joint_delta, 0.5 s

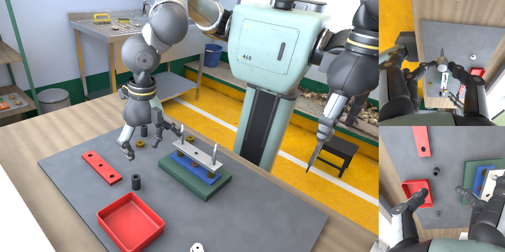R joints 115 -2 -129 55 -72 43 -29, 660 -57 146, 0 0 -100, -99 11 0, 55, tips 0 -38 145, 23 101 130, 0 36 147, -23 102 130. L joints 152 34 -140 99 -76 46 -48, 514 290 295, 0 -1 -100, 99 -10 1, 20, tips 0 21 145, 23 -78 145, 0 -17 146, -23 -78 145. Torso joints 674. Base. Camera 997 300 532, -70 -47 -54, -60 80 8

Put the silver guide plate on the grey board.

R610540583724513490675501t500499500i500501499m500501500r500501499 L499499500498500501499485t500487495i500499500m500520491r500499500 B500500500
